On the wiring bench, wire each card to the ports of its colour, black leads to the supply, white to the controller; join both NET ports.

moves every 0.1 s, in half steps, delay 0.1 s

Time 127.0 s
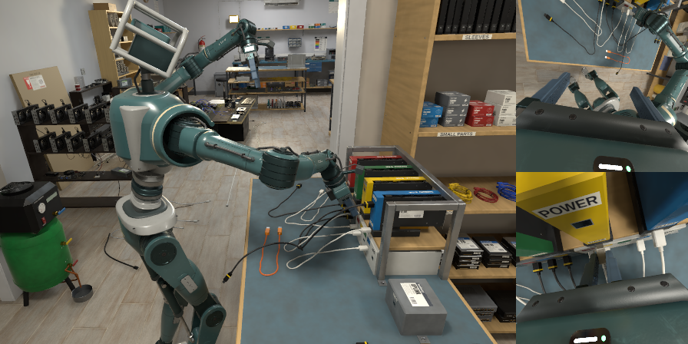C523 R578645496550587498498499400015e511577435 L499547584516589458490459409110e428536629

R511498499
R514498499
R517498499
R518500500
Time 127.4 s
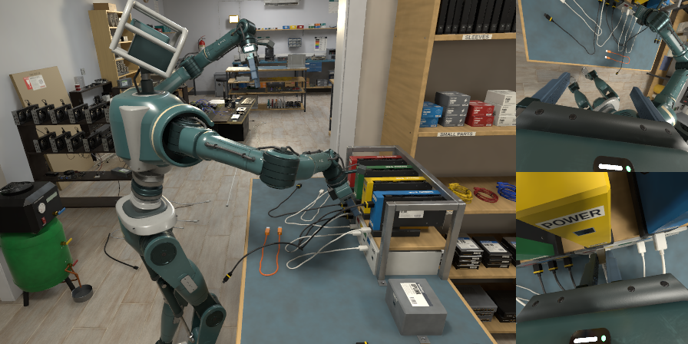C523 R579644496549587498498498400015e512577436 L498547584516589458490459409110e428536629

R520500498
R517500499
hold
R517500499501500496500
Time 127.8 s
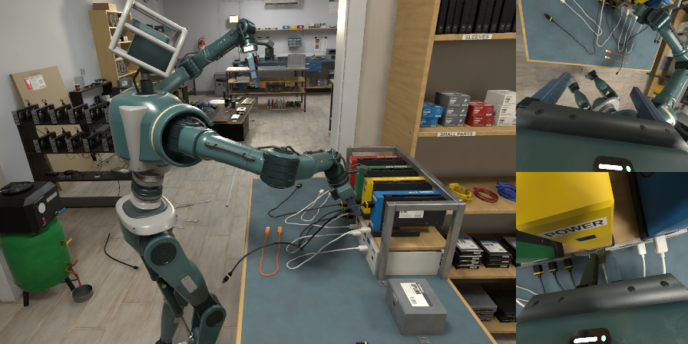C523 R580644496549587498499498400015e512577437 L498547584516589458490459409110e428536629

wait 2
R507500498
R501500498
R498500499
hold
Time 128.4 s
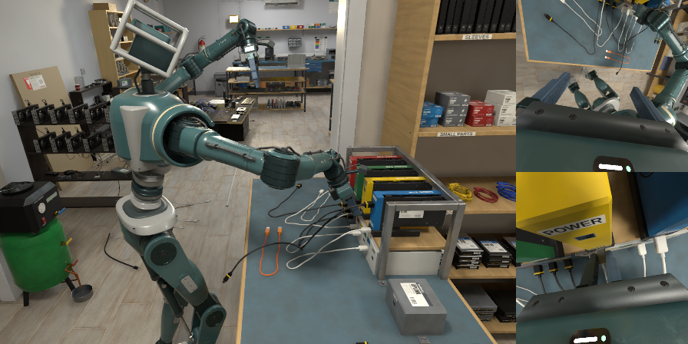C523 R580645496550587498499499400015e512577436 L499547584516589458490459409110e428536629

hold
R498498499500500500510
hold
hold
